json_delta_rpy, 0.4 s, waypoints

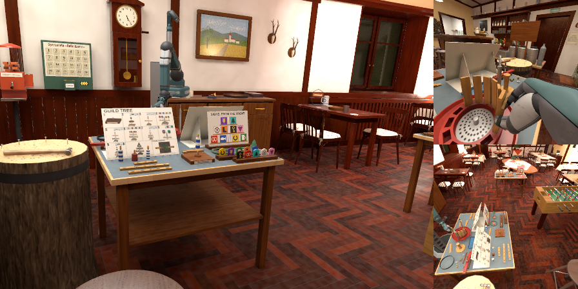R 63 -494 916, 42 -44 -79, -65 -76 8, 8, tips 16 31 124, 16 63 125, 7 45 63. Base. Camera 722 -2749 1311, -10 96 -25, 99 11 5

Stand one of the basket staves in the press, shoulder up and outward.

{"arm": {"position": {"x": -0.4, "y": -2.1, "z": -8.5}, "rotation": {"roll": 0.8, "pitch": 0.0, "yaw": 0.0}, "grip": 0.00, "thumb": {"thumb_x": 1.4, "thumb_y": 17.0, "thumb_z": -5.2}, "index": {"index_x": 2.5, "index_y": -16.7, "index_z": -5.7}, "middle": {"middle_x": 0.0, "middle_y": 0.1, "middle_z": 0.0}}}
